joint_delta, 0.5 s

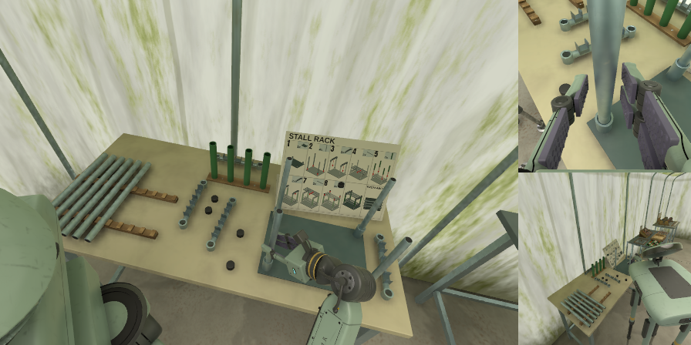R joints 65 69 -53 109 -50 95 -46, 615 25 157, -14 84 -53, 98 17 1, 35. Torso joints 569. Base. Camera 343 -230 781, 43 57 -70, 84 -53 9

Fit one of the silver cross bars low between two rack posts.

R503521521460522532488500 B500500500
